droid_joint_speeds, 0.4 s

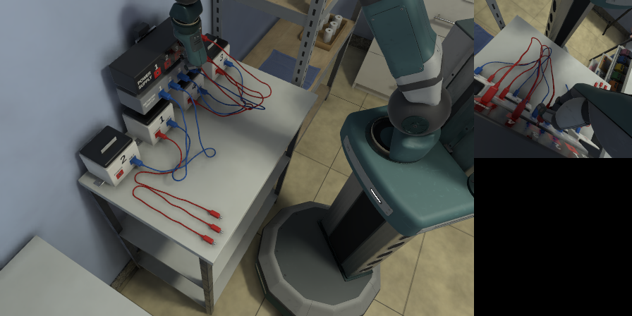R joints 41 31 91 54 -163, 478 -391 241, 36 -55 -76, -39 65 -66, 0, tips 45 52 114, 21 46 121, 6 40 64. Torso joints 714. Base. Camera 575 335 841, -20 -53 -82, -96 29 5

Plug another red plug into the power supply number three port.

[0.01, 0.09, -0.13, 0.05, -0.01, 1.00, 0.000, 0.000, 0.000, 0.000, 0.000, 0.000, 0.000, 0.000, 0.000, 0.000, 0.000, 0.000, 0.000]
